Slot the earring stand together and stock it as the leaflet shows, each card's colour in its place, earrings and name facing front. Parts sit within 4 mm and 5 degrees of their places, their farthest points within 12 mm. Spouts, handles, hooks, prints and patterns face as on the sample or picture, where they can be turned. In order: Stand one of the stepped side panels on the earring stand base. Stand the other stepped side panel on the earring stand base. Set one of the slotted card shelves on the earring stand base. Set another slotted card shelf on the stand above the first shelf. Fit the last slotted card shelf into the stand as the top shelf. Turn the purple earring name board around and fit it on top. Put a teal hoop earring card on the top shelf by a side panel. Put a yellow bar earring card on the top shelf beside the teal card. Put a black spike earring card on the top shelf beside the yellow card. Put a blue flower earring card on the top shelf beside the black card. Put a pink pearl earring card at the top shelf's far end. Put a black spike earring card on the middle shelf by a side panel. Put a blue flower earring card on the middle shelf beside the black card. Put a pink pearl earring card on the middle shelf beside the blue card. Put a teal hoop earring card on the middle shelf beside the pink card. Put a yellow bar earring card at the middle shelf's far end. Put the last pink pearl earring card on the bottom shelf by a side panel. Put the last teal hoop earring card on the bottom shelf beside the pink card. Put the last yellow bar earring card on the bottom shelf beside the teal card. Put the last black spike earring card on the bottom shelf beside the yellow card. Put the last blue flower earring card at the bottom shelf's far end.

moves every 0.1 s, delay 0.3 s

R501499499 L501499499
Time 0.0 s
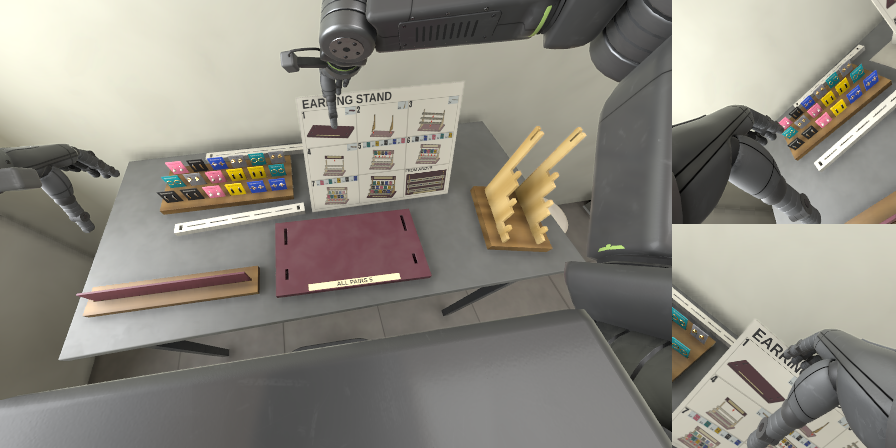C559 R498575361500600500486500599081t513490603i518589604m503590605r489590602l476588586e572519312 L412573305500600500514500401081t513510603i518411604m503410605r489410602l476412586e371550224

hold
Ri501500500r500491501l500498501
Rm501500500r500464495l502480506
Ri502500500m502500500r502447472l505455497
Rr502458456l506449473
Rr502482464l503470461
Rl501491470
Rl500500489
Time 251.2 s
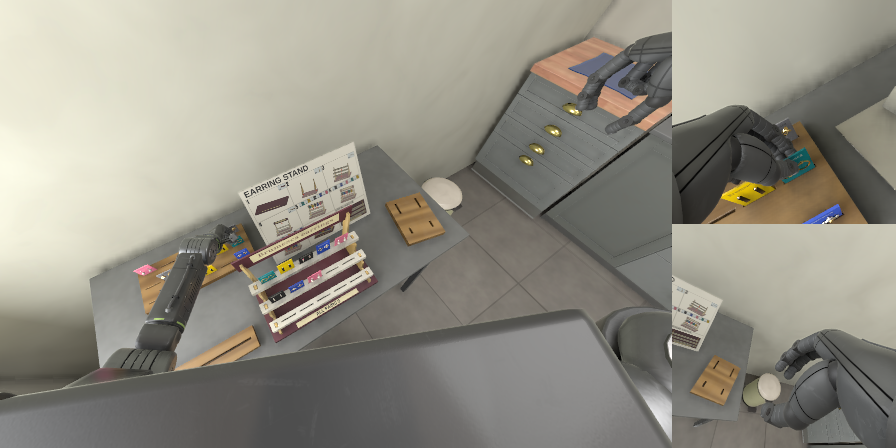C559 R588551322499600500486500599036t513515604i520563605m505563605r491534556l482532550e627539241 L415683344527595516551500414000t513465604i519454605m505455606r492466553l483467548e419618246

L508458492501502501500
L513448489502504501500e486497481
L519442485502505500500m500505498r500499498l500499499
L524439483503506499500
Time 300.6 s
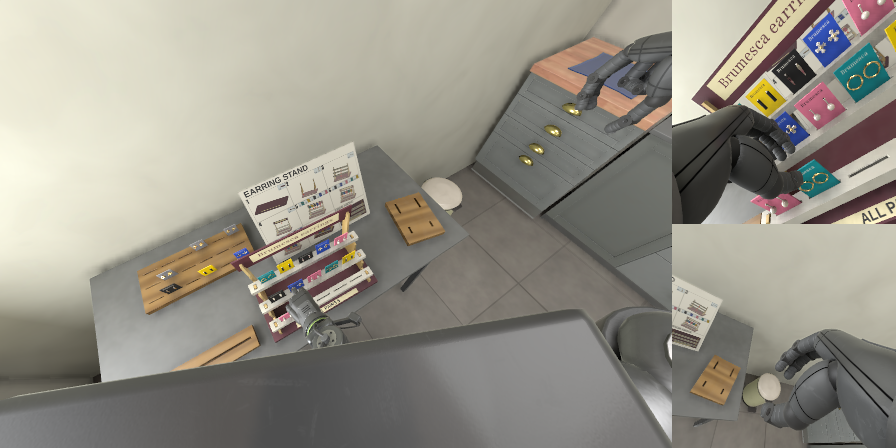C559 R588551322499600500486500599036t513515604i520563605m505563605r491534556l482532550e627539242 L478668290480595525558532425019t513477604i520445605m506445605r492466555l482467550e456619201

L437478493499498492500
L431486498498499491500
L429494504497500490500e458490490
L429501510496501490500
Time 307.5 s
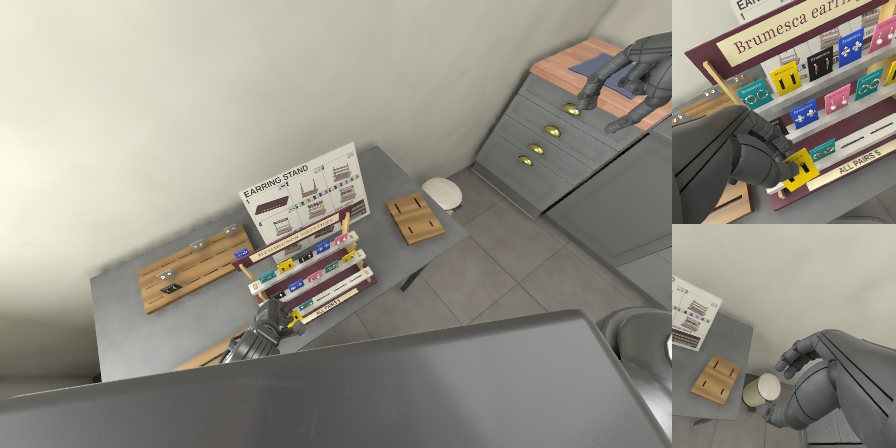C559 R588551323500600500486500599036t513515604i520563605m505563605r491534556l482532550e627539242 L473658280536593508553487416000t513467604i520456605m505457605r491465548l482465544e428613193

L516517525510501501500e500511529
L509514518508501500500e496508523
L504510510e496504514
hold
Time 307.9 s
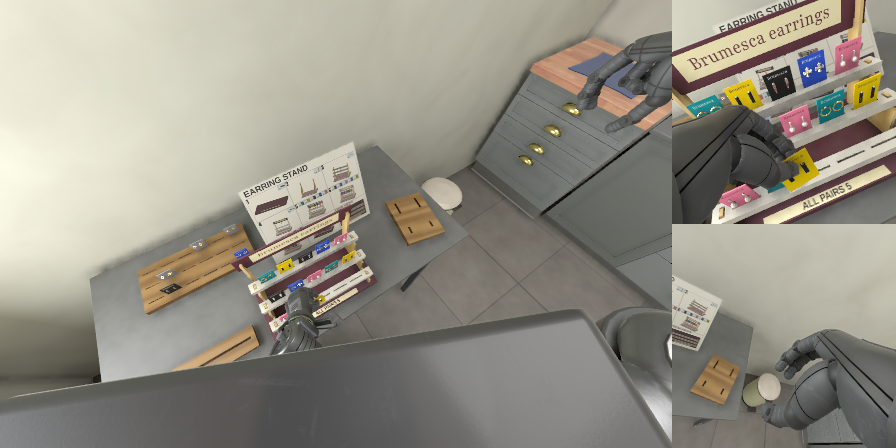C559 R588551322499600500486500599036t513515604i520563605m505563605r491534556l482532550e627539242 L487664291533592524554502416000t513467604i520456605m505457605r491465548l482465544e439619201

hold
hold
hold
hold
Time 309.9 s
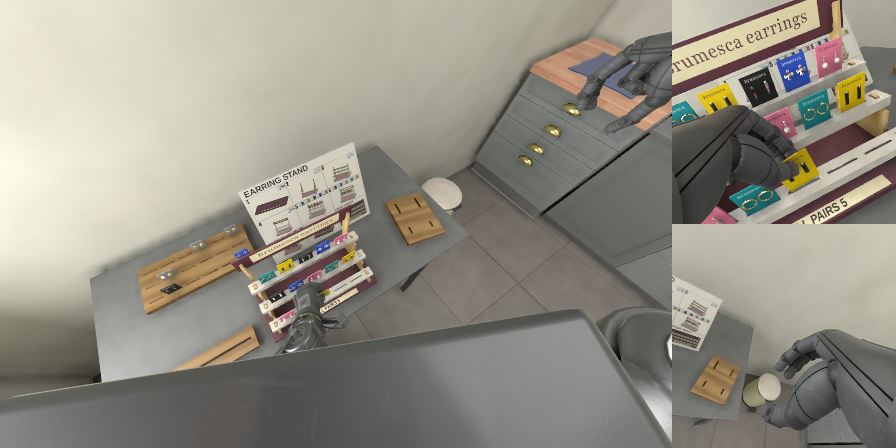C559 R588551322499600500486500599036t513515604i520563605m505563605r491534556l482532550e627539242 L490670295530591530547513413000t513467604i520456605m505457605r491465548l482465544e436621207

L504505502495498509500
L503505502495493507500
L502505502496489504500
L500504501497490502500
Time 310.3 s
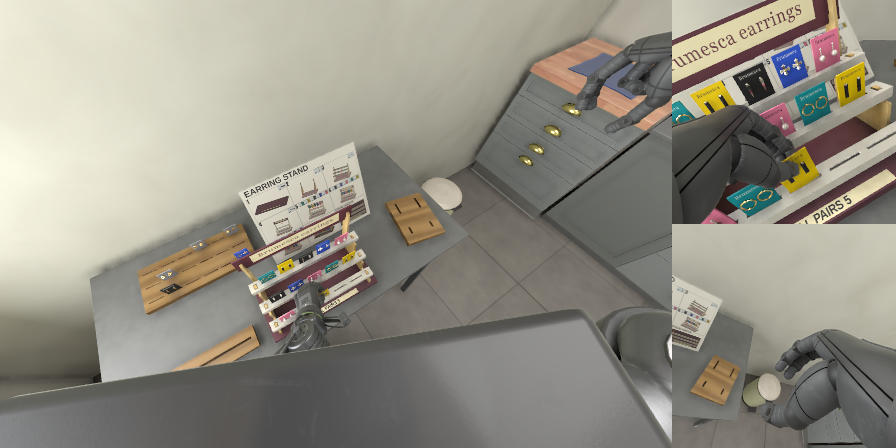C559 R588551322499600500486500599036t513515604i520563605m505563605r491534556l482532550e627539242 L489672296527592528546513412000t513467604i520455605m506457605r491465548l482465544e437622208

hold
L499501500
hold
hold
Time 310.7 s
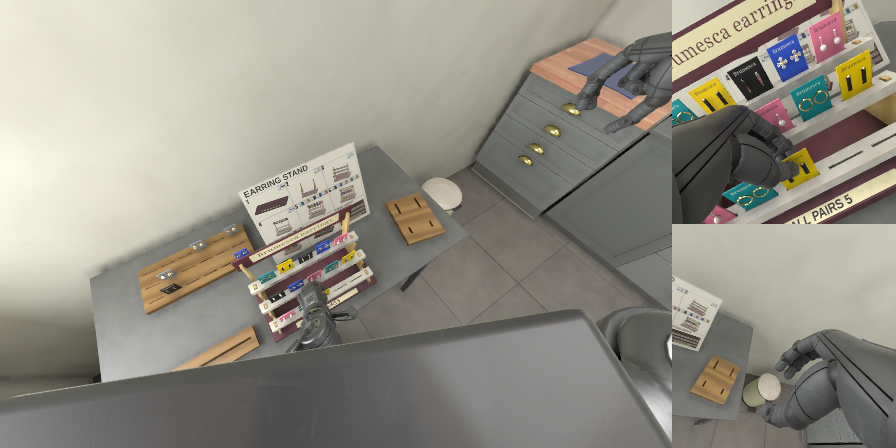C559 R588551322499600500486500599036t513515604i520563605m505563605r491534556l482532550e627539242 L490674297519595526553512416000t513467604i520455605m506457605r491465548l482465544e444623209

hold
Lt500496499i500501500m499503499
Lt500499500i500501500m500501500
Lt500501500i500499500m500499500
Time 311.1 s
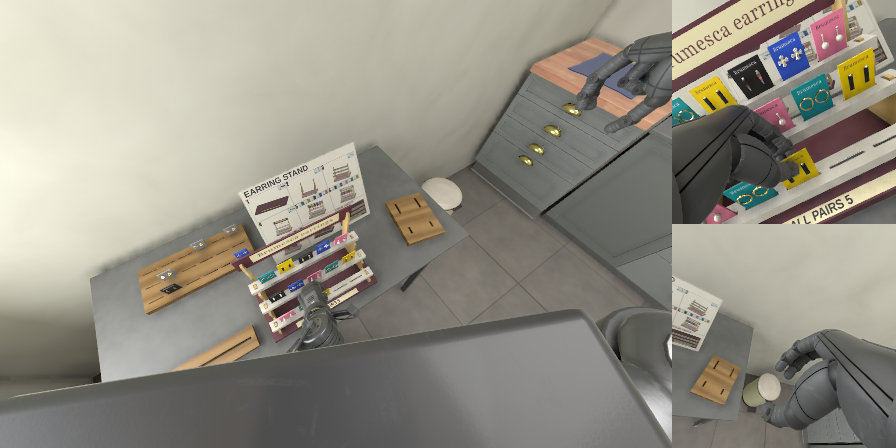C559 R588551322499600500486500599036t513515604i520563605m505563605r491534556l482532550e627539242 L490674297518595525555512417000t513467604i520456605m506457605r491465548l482465544e445623210

Lt500502500i500498500m500498500
Lt500502500i500497500
Lt500503500i500497500m500497500
Lt500507500i500492500m500491500r500500502l500501502
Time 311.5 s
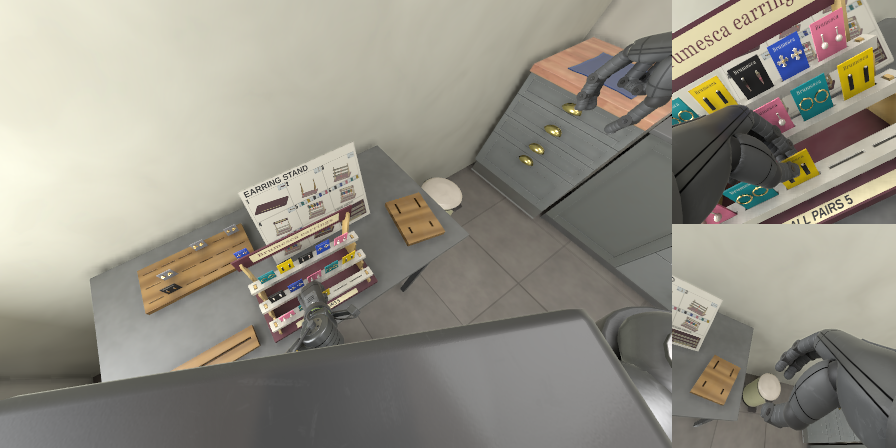C559 R588551322499600500486500599036t513515604i520563605m505563605r491534556l482532550e627539242 L490674297518595525555512417000t513468605i520455605m506455605r491465548l482465544e445623210

Lm500491500r500502503l500502503
Lt500505500r500501505
Ll501501503
Li500499500m499499500r500499503l501501502
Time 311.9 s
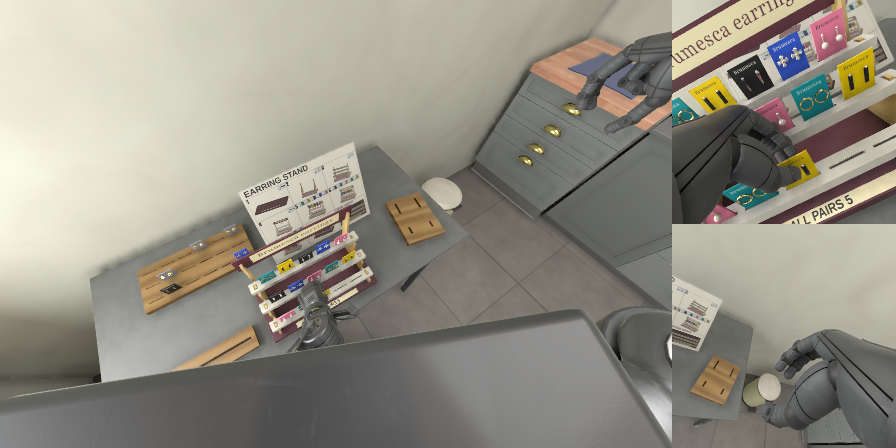C559 R588551322499600500486500599036t513515604i520563605m505563605r491534556l482532550e627539242 L490674297518595525555512417012t513473605i520449605m506449605r492465549l482466545e445623210

Lr500500502l501500501
L499500499501499501500l500500501
Lr500500501l500500501
L500500499503498502500r500500501l500500501
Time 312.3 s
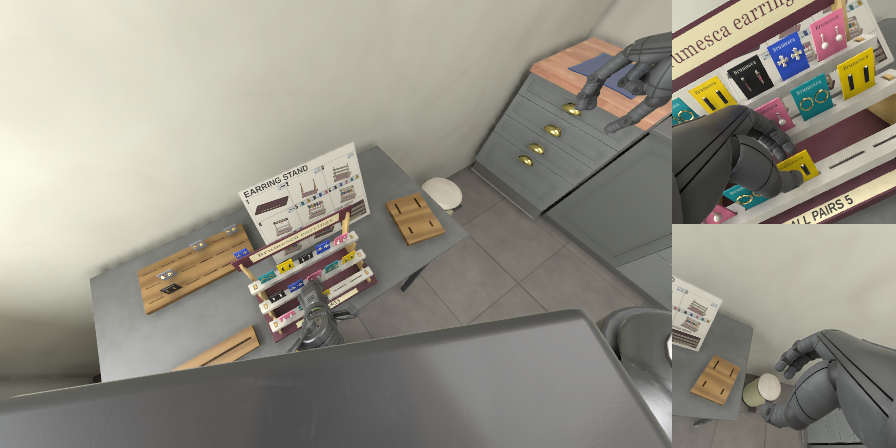C559 R588551322499600500486500599036t513515604i520563605m505563605r491534556l482532550e627539242 L490674297518595525555512417019t513476605i520445605m506445605r492466554l482468548e445623210

L500500499505497504500
L500500498507495506500
L501500498508495506500l500500501
L501498498508495506500
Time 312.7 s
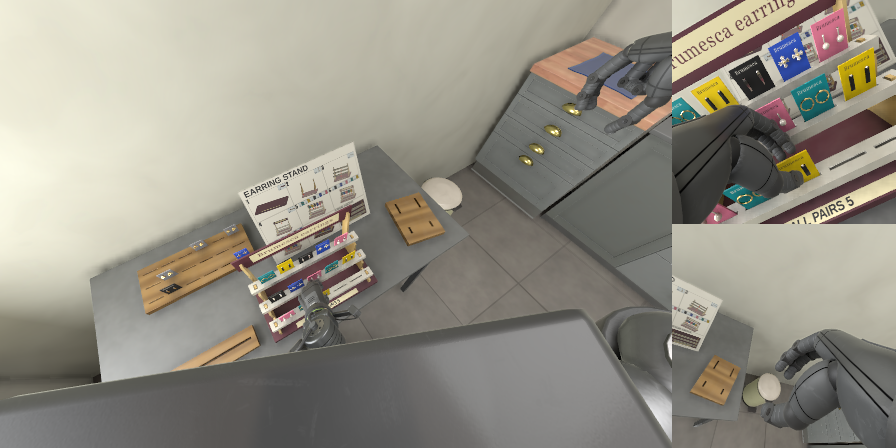C559 R588551322499600500486500599036t513515604i520563605m505563605r491534556l482532550e627539242 L490674297516595527556514418019t513476605i520445605m505445605r492466555l482468549e446623209

L501495498507497505500
L500491498506499505500
L500488498506500505500
L500487498506500505500e499500500
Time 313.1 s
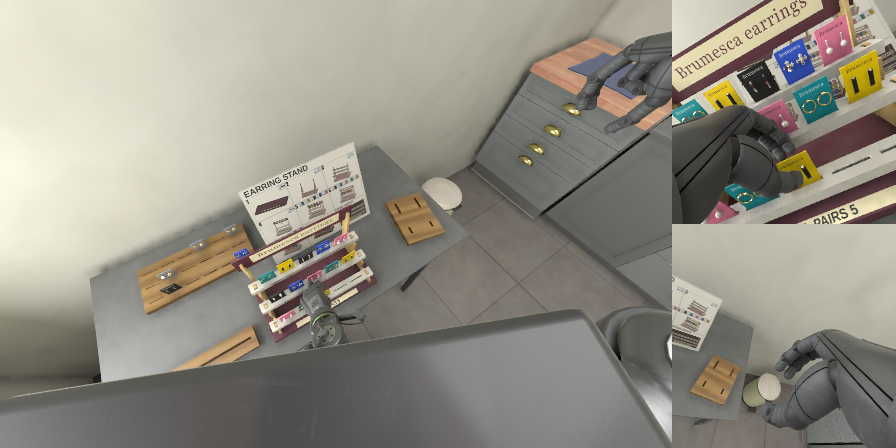C559 R588551322499600500486500599036t513515604i520563605m505563605r491534556l482532550e627539242 L490674297508593535558524422019t513477605i520445605m505445605r492466556l482468550e449623209

L500486498505500504500
L496483497504500503500
L487478494
L475473489501501500500
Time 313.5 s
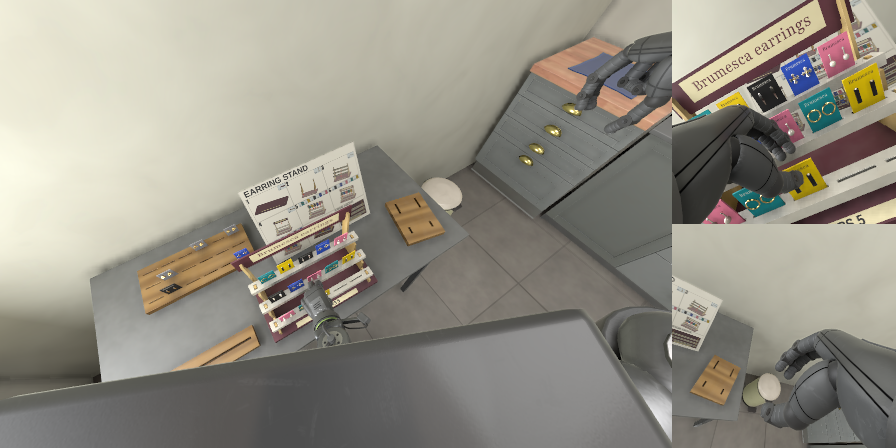C559 R588551322499600500486500599036t513515604i520563605m505563605r491534556l482532550e627539242 L490670296502591542557534425019t513477605i520445605m505445605r492466556l482468550e449622208

L461470485500501499500
L450472483499501498500
L441476483498501497500e445483477
L436482485497502497500e439479482
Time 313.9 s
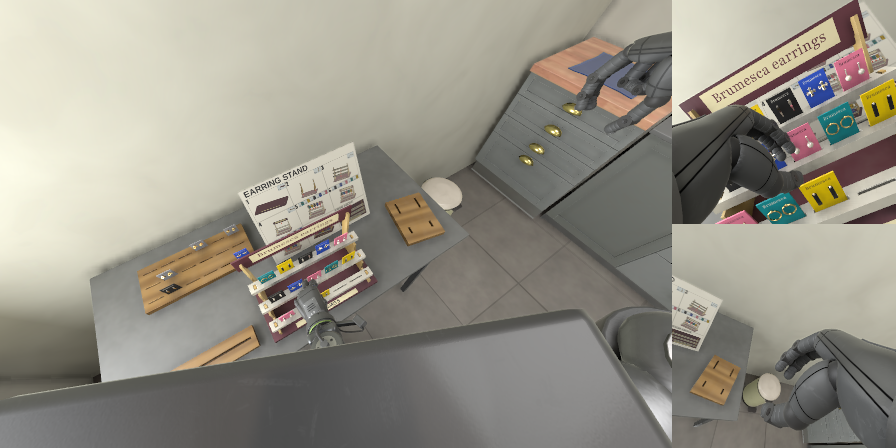C559 R588551322499600500486500599036t513515604i520563605m505563605r491534556l482532550e627539242 L485663294501590544556536426019t513477605i520445605m505445605r492466556l482468550e446621205

L433488488496502496500e435474487
L432494493496502496500e435470492
L432499496496502496500e436466498
L432504500495502496500e437464504
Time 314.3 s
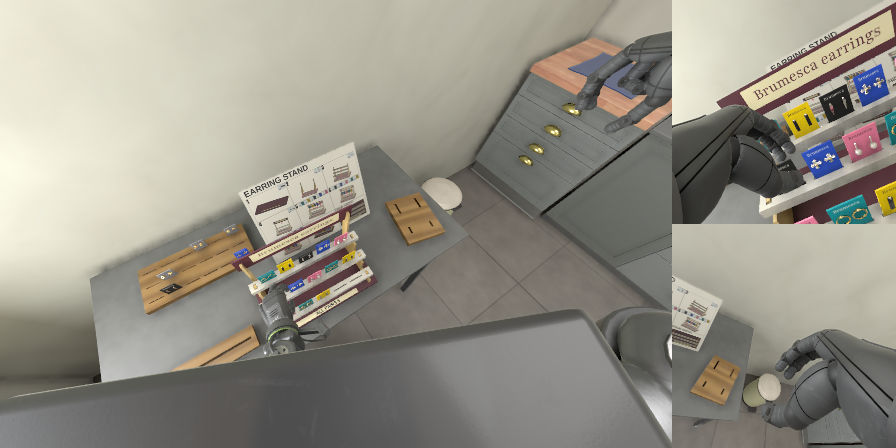C559 R588551322499600500486499599036t513515604i520563605m505563605r491534556l482532550e627539242 L467655289505591542556532424019t513477605i520445605m505445605r492466556l482468550e429616198

L431508503495502496500e440462509
L432511506494502496500e445461513
L432513509494502496500e451461516
L433515511494502496500e458462519
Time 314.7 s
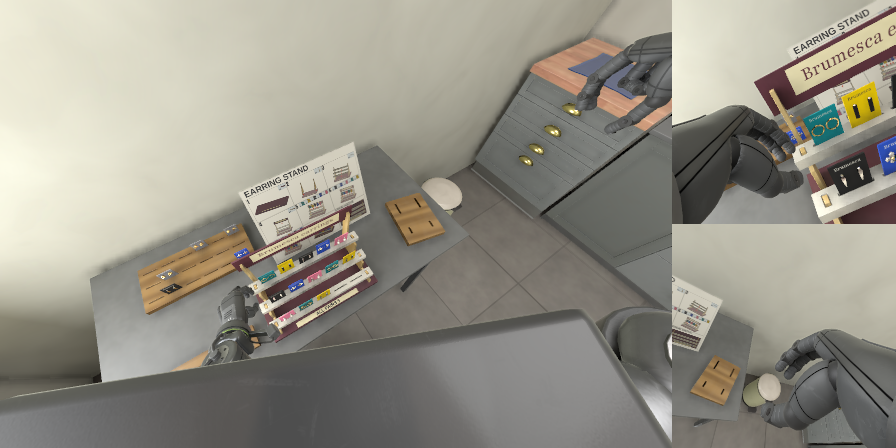C559 R588551323499600500486500599036t513515604i520563605m505563605r491534556l482532550e627539242 L445656288511592537555525421019t513477605i520445605m505445605r492466556l482468550e408606196

L433516513495502496500e464466521
L434517514495502496500e470470522
L434518515495501497500e475475523
L435517516495501497500
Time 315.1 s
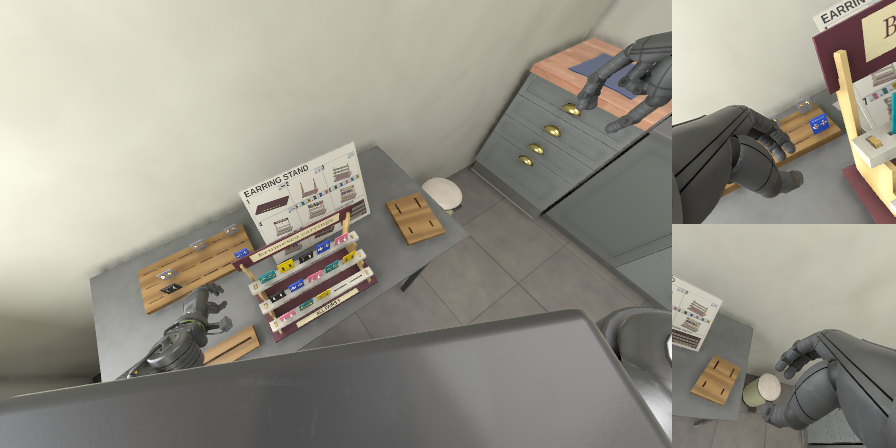C559 R588551322499600500486499599036t513515604i520563605m505563605r491534556l482532550e628540242 L423660291516594530554517418019t513477605i520445605m505445605r492466556l482468550e391593201

L435518517495501497500
L436518517495501497500
L438518517495501498500
L443516516496501498500
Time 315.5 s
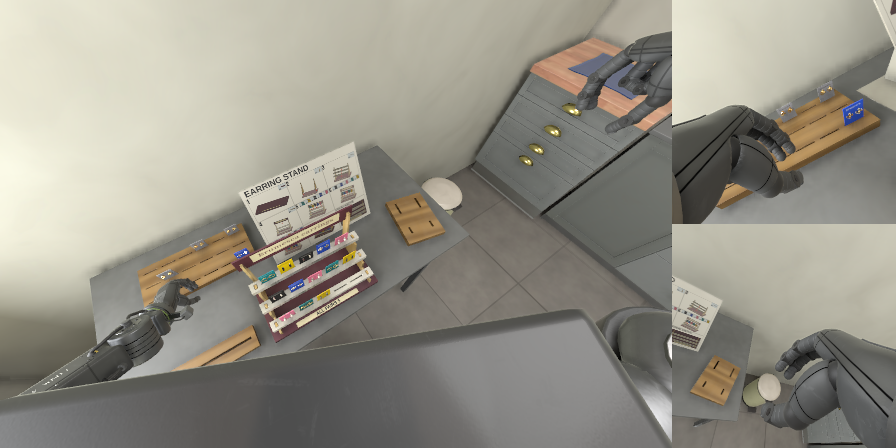C559 R588551322499600500486500599036t513515604i520563605m505563605r491534556l482532550e628539242 L405666295521595525553510416019t513477605i520445605m505445605r492466556l482468550e382584208

L450514514497501498500
L460513511497500499500
L471512507498500499500
L482510504
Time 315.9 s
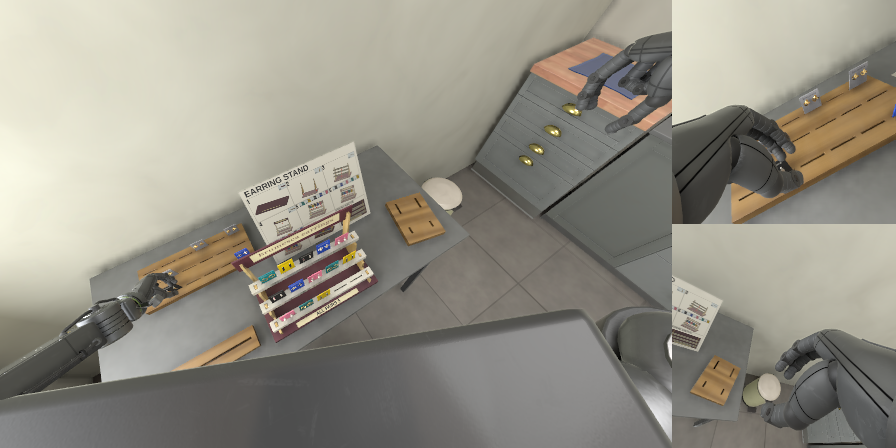C559 R588551322500600500486500599036t513515604i520563605m505563605r491534556l482532550e628539242 L383673301525595518552503414019t513477605i520445605m505445605r492466556l482468550e379581217

L491506502499500500500
hold
hold
hold
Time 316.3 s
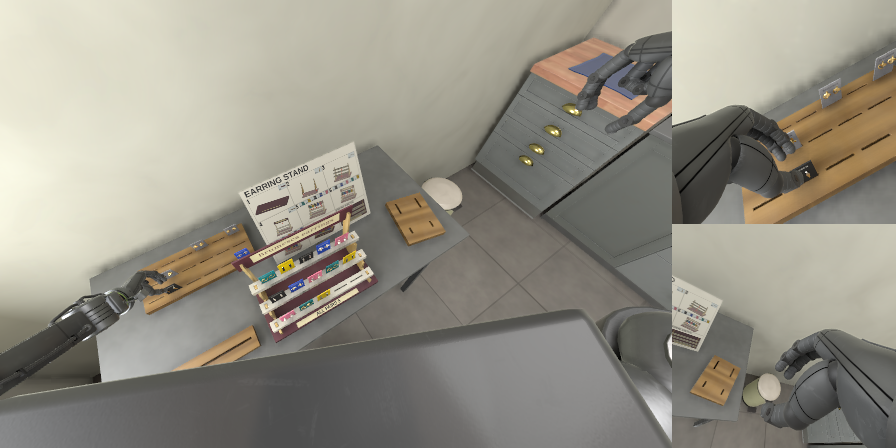C559 R588551322500600500486500599036t513515604i520563605m505563605r491534556l482532550e628539241 L373677304526595516552500414019t513477605i520445605m505445605r492466556l482468550e378582225

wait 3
L501499499
L502499498
hold
hold
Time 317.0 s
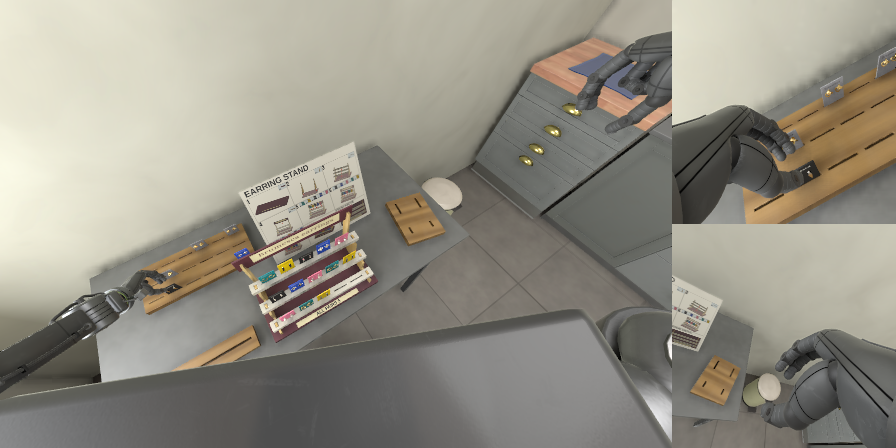C559 R588551322500600500486500599036t513515604i520563605m505563605r491534556l482532550e628539242 L373677304526595516552500414019t513477605i520445605m505445605r492466556l482468550e378582226

hold
L501506499t500497500i500502500m500502500
L501512499t500494500i500505500m500505500
L500516499i500505500m500505500
L500516500t500494500i500505500m500505500
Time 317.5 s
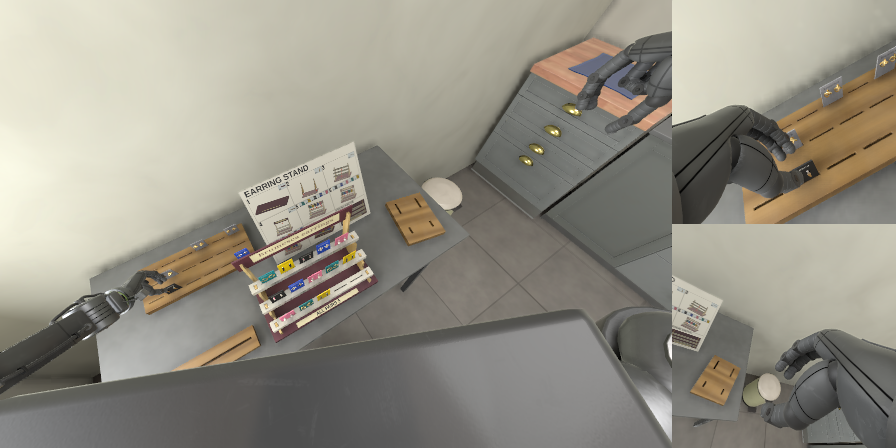C559 R588551322500600500486500599036t513515604i520563605m505563605r491534556l482532550e628539242 L373677304526595516552500414019t513477605i520445605m505445605r492466556l482468550e378582226

L500511500t500495500i500505500m500505500
Lt500495500i500505500m500505500
Lt500494500i500506500m500505500
Lt500497500i500503500m500502500
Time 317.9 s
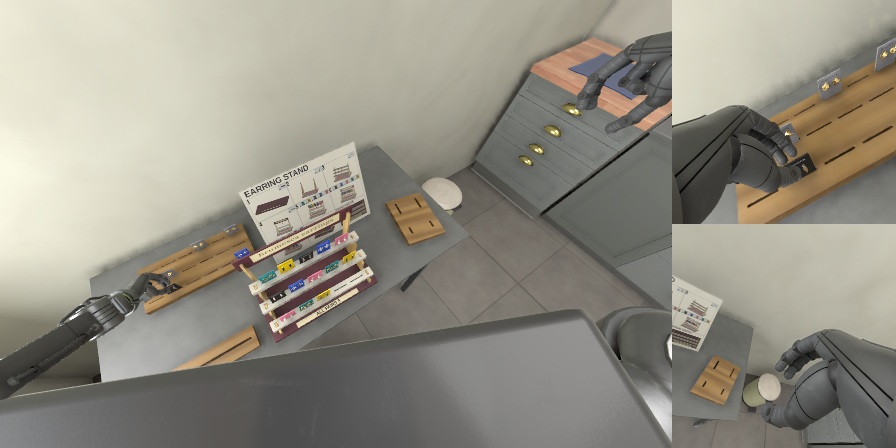C559 R588551322500600500486500599036t513515604i520563605m505563605r491534556l482532550e628539242 L373682304526595516552500414008t513471605i520450605m505450605r492466556l482468550e380586227

Lt500494497i499503498m500502498r500500499l501499499
Lt501491496i499503498m500503498r500500497l501500498
L500500499m500503498l501500498
L500499499t501491497i499505498m500505498l500500498
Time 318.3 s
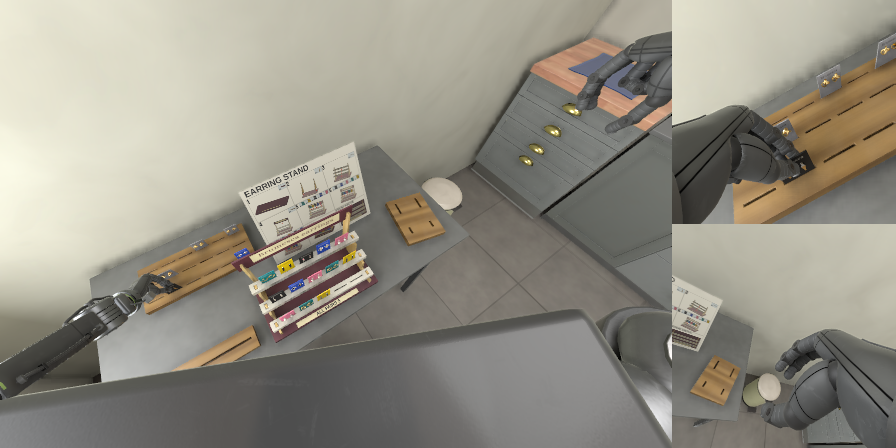C559 R588551322500600500486500599036t513515604i520563605m505563605r491534556l482532550e628539242 L373683304526595516552500414000t513467606i520455606m505455606r492466556l482468550e380587227

L500493499t501492498r500500498l500500498
L501485498r500500498l500500498
L506478495501501499500
L514473491t501491497i499505499r500500498l500499498
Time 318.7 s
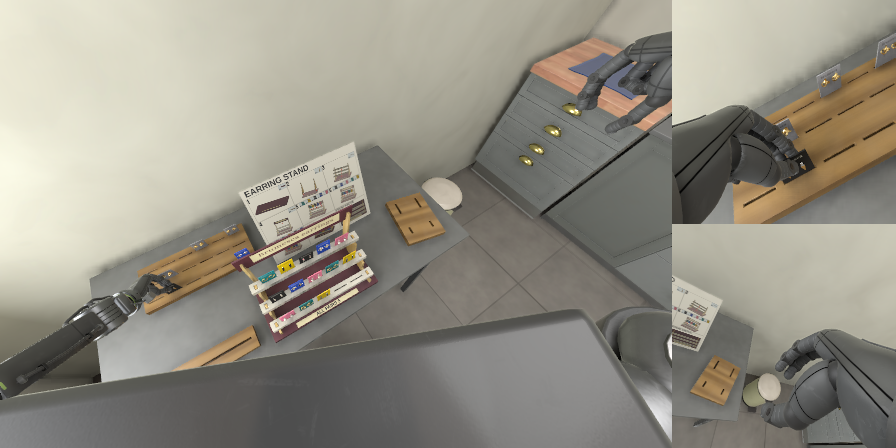C559 R588551322500600500486500599036t513515604i520563605m505563605r491534556l482532550e628539242 L373683304526595516552500414000t513465604i520455605m505455605r492466553l482467548e380587227

L527469484502502498500
L539465479503502498500
L549465476503503498500r500499499l500499499e496477468
L555465476503503497500
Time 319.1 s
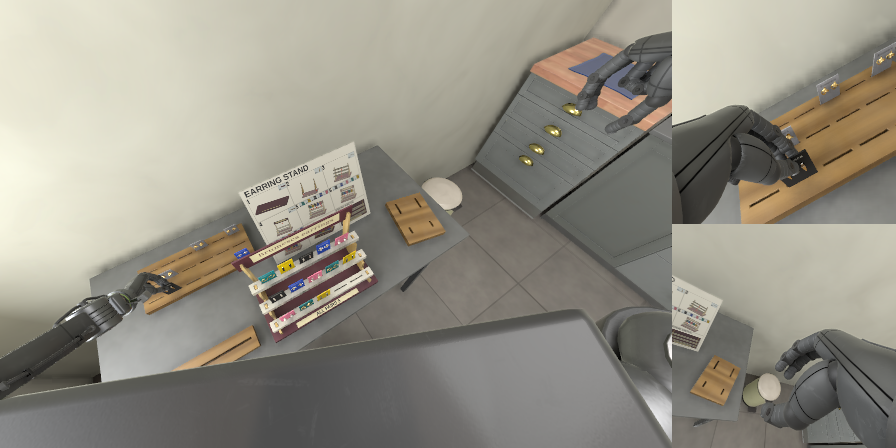C559 R588551322500600500486500599036t513515604i520563605m505563605r491534556l482532550e628539242 L374679303526595516551500414000t513466605i520455605m506455605r492466551l482467546e378582224

L559469476503503497500
L561472477502503497500
L563475477502503497500r500499499
L564478479502503497500e506501483
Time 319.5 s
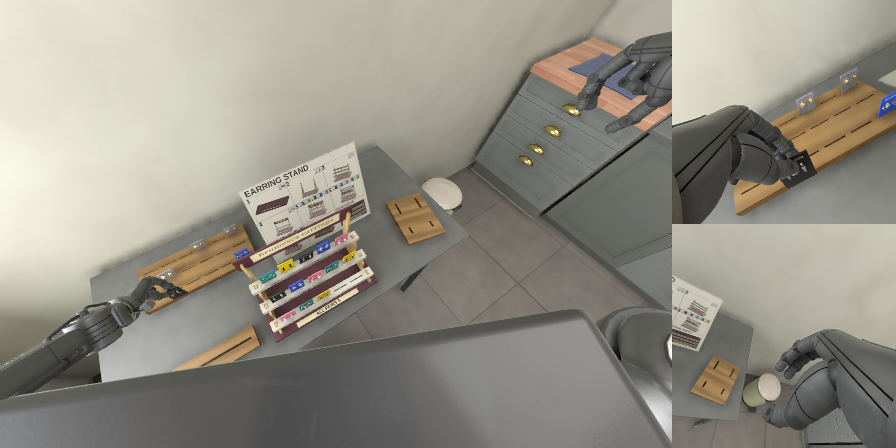C559 R588551322500600500486500599036t513515604i520563605m505563605r491534556l482532550e628539242 L389666296529594518549501413000t513466605i520456606m506455605r492466549l482466544e377575214

L566480480502503497500e509509484
L567483482502502497500e513518484
L568486483502502497500
L568489485501502497500
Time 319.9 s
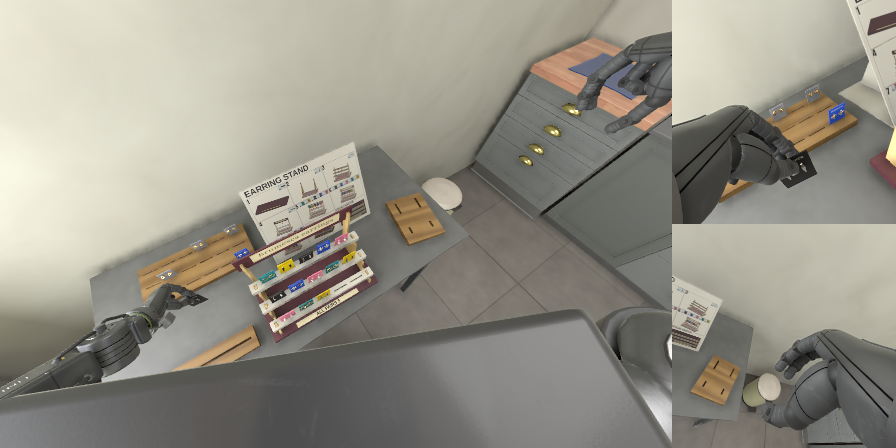C559 R588551322500600500486500599036t513515604i520563605m505563605r491534556l482532550e628539242 L409658289532593519546502411000t513465605i520456606m506455605r492465548l482466544e378573207

L569491488501502497500
L569493491501502497500
L570496493501502497500e543549489
L570498496e549550493
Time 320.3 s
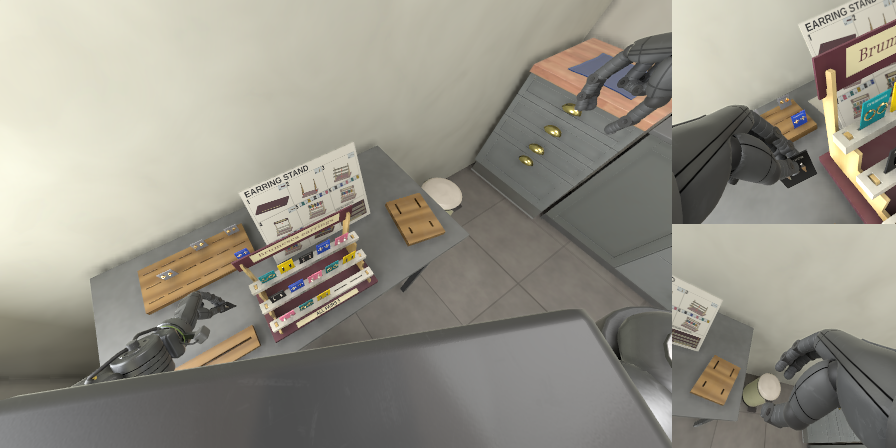C559 R588551322500600500486500599036t513515604i520563605m505563605r491534556l482532550e628539242 L432653283535592520545503410000t513465605i520456606m506455605r492464548l482466544e383581201

L570501499501501498500e555549496
L570503502e561547499
L570507506501500498500e565543503
L569510511501500499500e567539508
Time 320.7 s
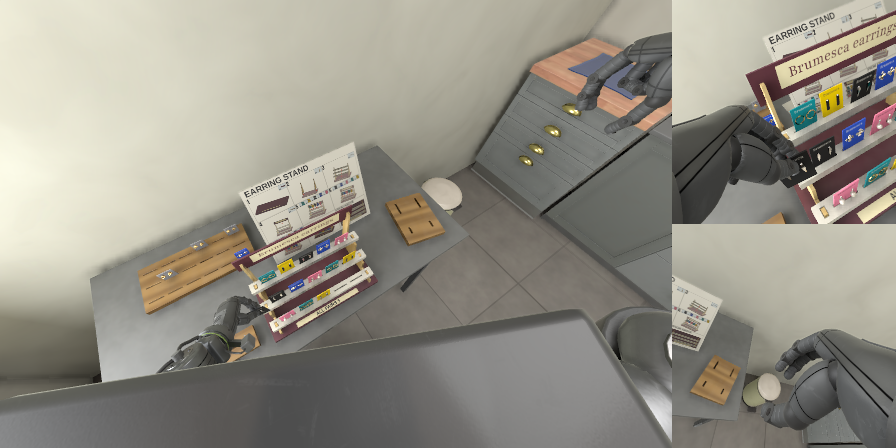C559 R588551322500600500486500599036t513515604i520563605m505563605r491534556l482532550e627539242 L454652280537591520543502410000t513465605i520456606m506455605r492464548l482466544e397597197

L567513517502499499500e568534514
L563517523502497500500e567530519
L556520530502496501500
L547523536502494501500t502491497m499504499
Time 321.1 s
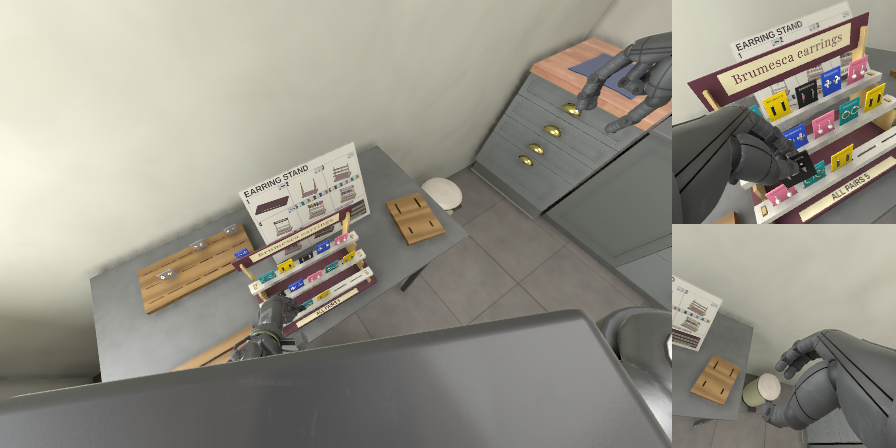C559 R588551322500600500486500599036t513515604i520563605m505563605r491534556l482532550e627539242 L477654282538590521543503410000t513465605i520456606m506455605r492464548l482466544e418612197

L533523537502494501500
L521522535502494501500
L510520527502495501500
L503517519502496501500
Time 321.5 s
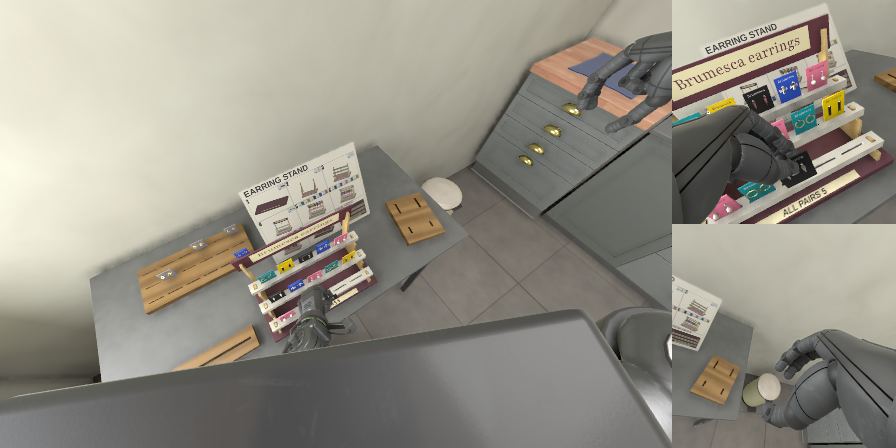C559 R588551322500600500486500599036t513515604i520563605m505563605r491534556l482532550e627539242 L497660291536590525547506412000t513465605i520456606m506455605r492464548l482466544e439621204

L499511510
hold
hold
hold
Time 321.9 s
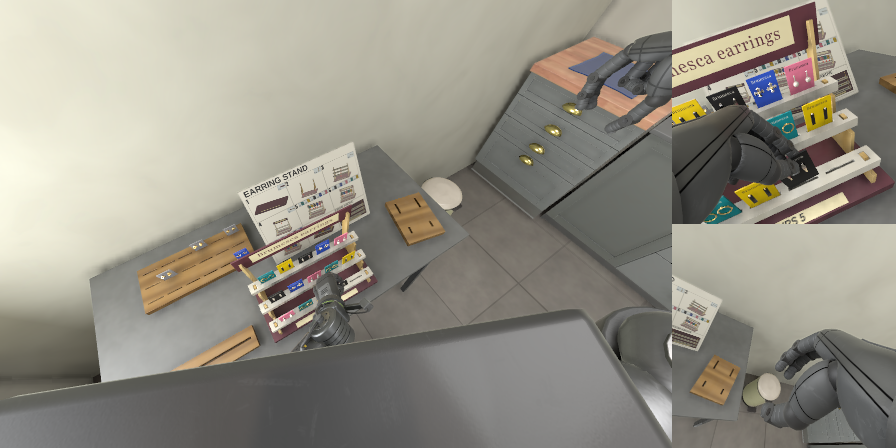C559 R588551322500600500486500599036t513515604i520563605m505563605r491534556l482532550e627539242 L502666301533590529552508415000t513466605i520456606m505455606r492464548l482466544e449623212

hold
hold
hold
L498501500
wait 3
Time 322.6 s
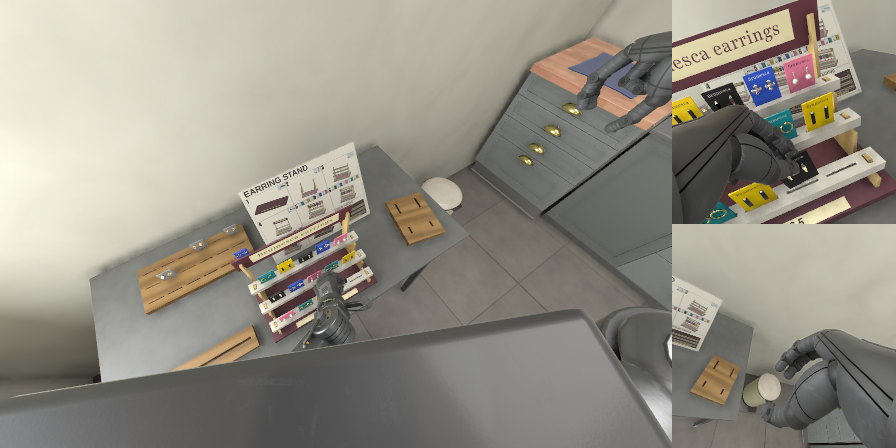C559 R588551322499600500486500599036t513515604i520563605m505563605r491534556l482532550e627539242 L502668302532590530553509416000t513466605i520456606m505455606r492464548l482466544e450624213

L499500499
L499501498500500501500
L500503497501500502500
L499505498
L498506499
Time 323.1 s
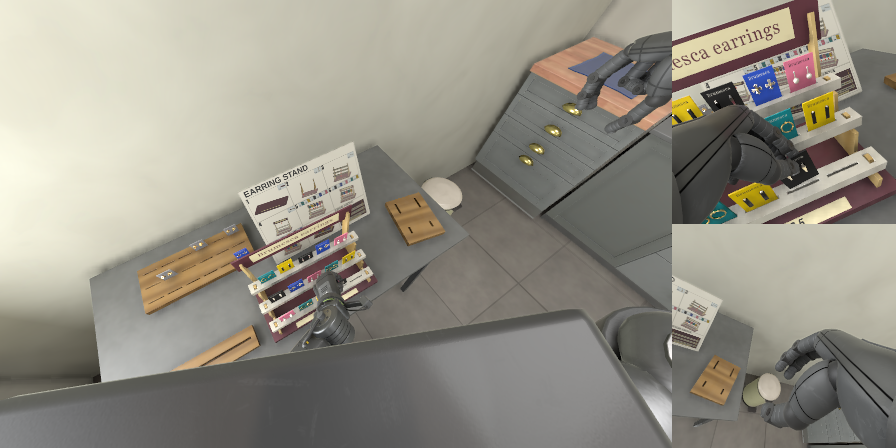C559 R588551322499600500486500599036t513515604i520563605m505563605r491534556l482532550e627539242 L502669303532590530553509416000t513466605i520456606m505455606r492464548l482466544e450624213

L497506500500500501500
L499506501498500504500
L502505502495500508500e509501511
L504504502495498509500
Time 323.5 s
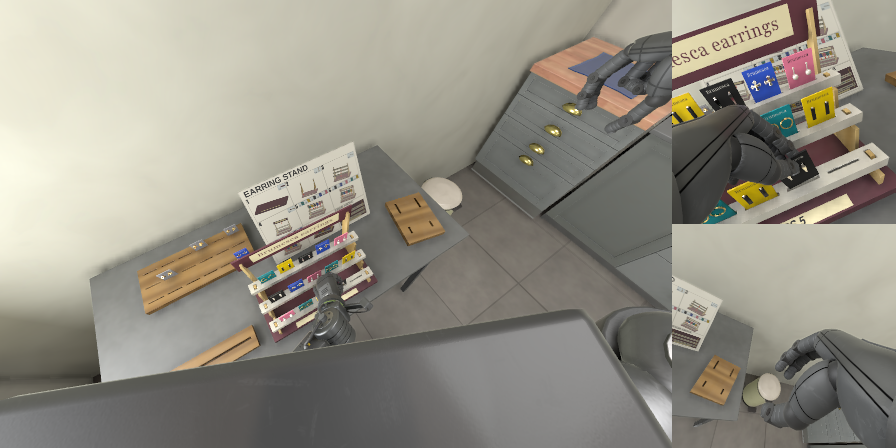C559 R588551322499600500486500599036t513515604i520563605m505563605r491534556l482532550e627539242 L502670302531590531553511416000t513466605i520456606m505455606r492464548l482466544e450624213

L503505502496496507500
L502505502498493505500e512501511
L500504501499494503500
hold
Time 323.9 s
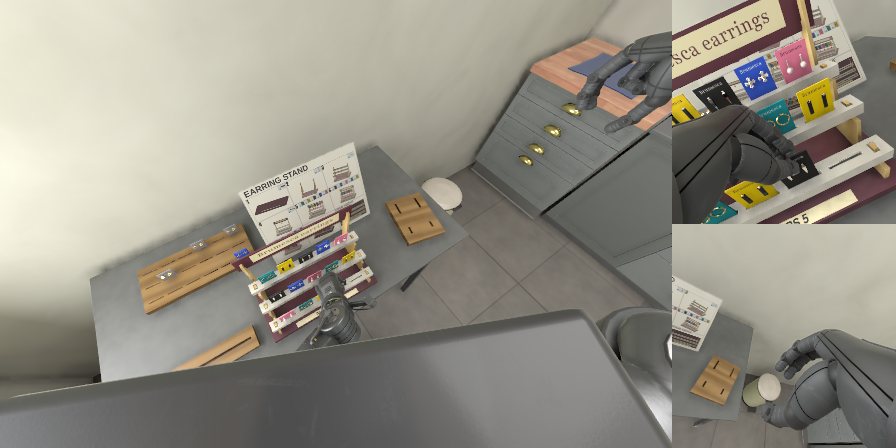C559 R588551322499600500486500599036t513515604i520563605m505563605r491534556l482532550e627539242 L502673303523593527553511416000t513466605i520456606m505455606r492464548l482466544e452624215

hold
L499500500
hold
hold
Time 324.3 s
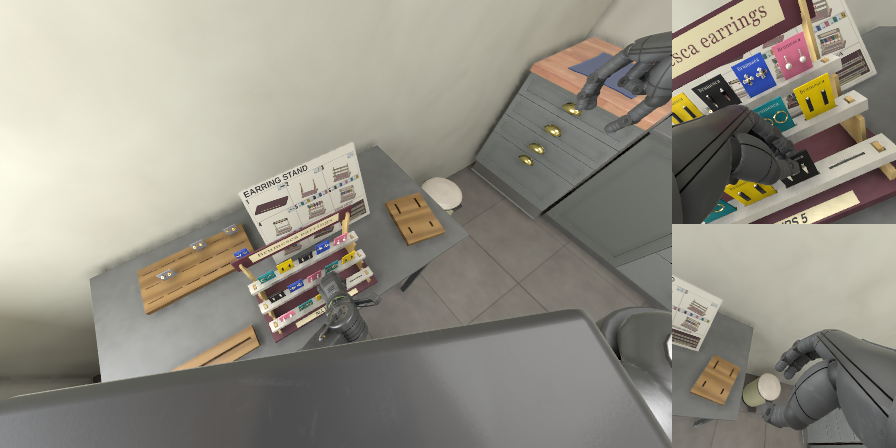C559 R588551322499600500486500599036t513515604i520563605m505563605r491534556l482532550e627539242 L502674303518595527557512419000t513466605i520456606m505455606r492464548l482466544e455624218

Lt500496499i499503499m500502499
Lt501500500i500501500m500501500
Lt500501500i500499500m500499500
Lt500501500i500498500m500498500
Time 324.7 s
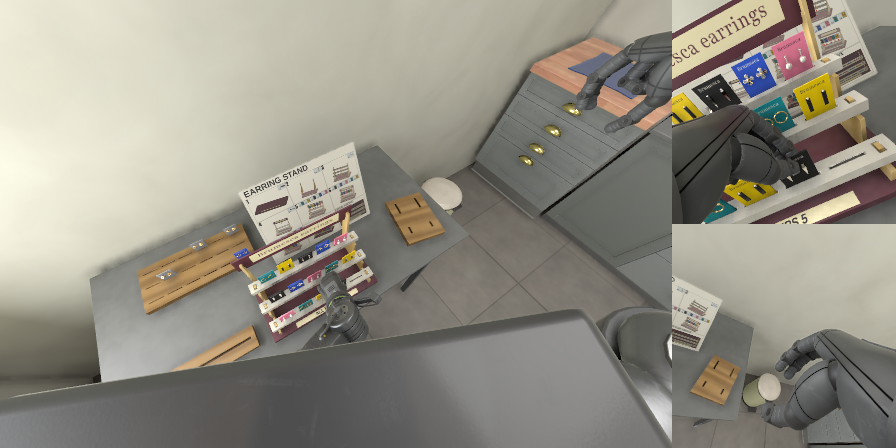C559 R588551322499600500486500599036t513515604i520563605m505563605r491534556l482532550e627539242 L502674304518595527558512419000t513466605i520456606m505455606r492464548l482466544e455624218

Lt500502500i500497500m500497500
Lt500503500i500497500m500497500
Lt500508499i500492499m500493499r500501502l500501502
Lt500508499i500492499m500493499r500502503l501502503
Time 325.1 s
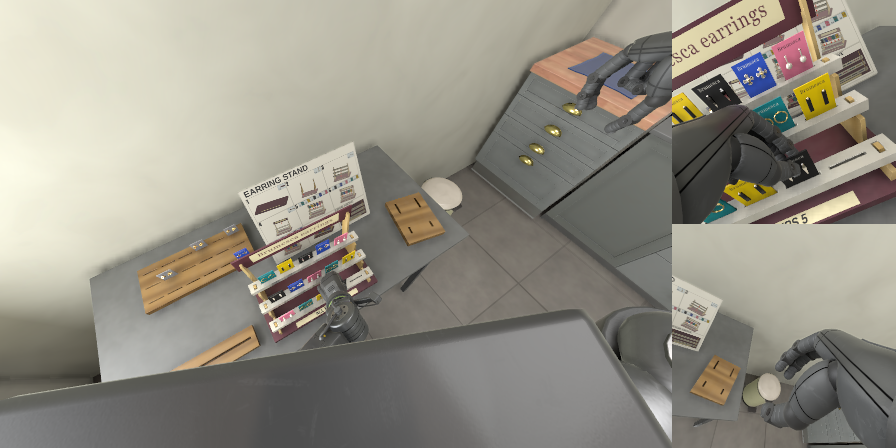C559 R588551322499600500486500599036t513515604i520563605m505563605r491534556l482532550e627539242 L502674304518595527558512419001t513467605i520454606m505453606r492464548l482466544e455624218

Lr500501505l501502503
Lt499503500
Lr500499503l500500501
Li499500500r500500502l500500501
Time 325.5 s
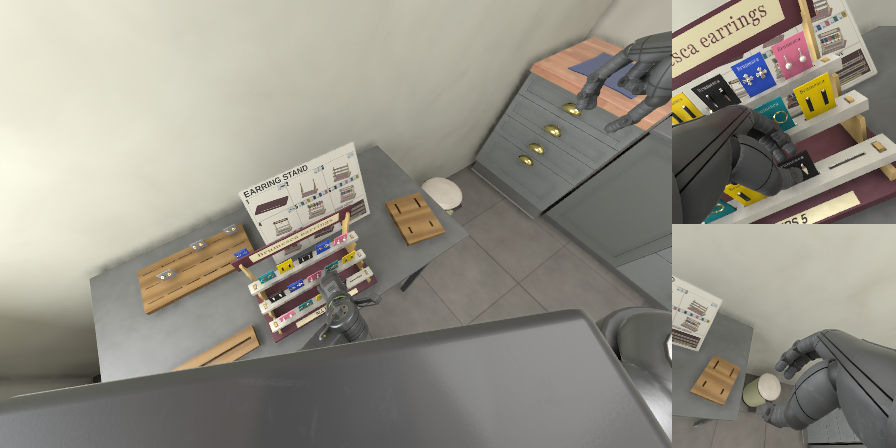C559 R588551322499600500486500599036t513515604i520563605m505563605r491534556l482532550e627539242 L502674304518595527557512419016t513475604i520446605m505446605r492466551l482467546e455624218

Ll500500501
L499500499501500501500l500500501
L500500499503499503500l500500501
L500500498506498504500e500500504
L500500498508497505500l500500501
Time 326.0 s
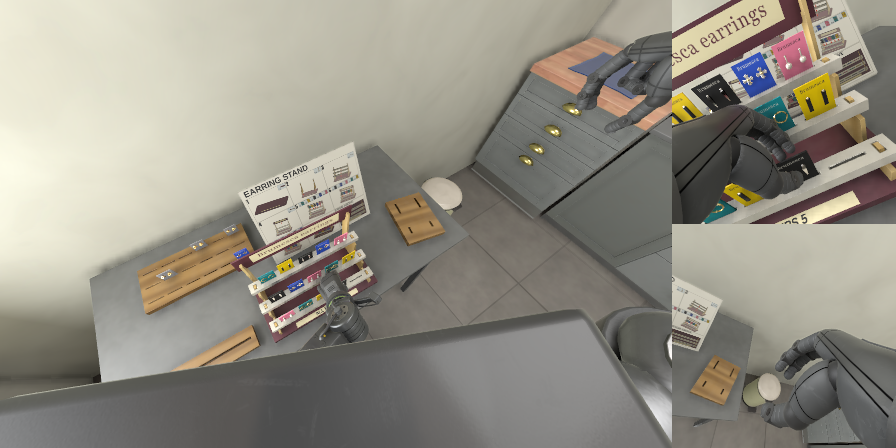C559 R588551322499600500486500599036t513515604i520563605m505563605r491534556l482532550e627539242 L502674304518595527557512419019t512477604i520445605m505445605r492466555l482468548e455624218

L499500499508497505500
L500498498508497505500
L500494498507498505500
L501490498507499505500
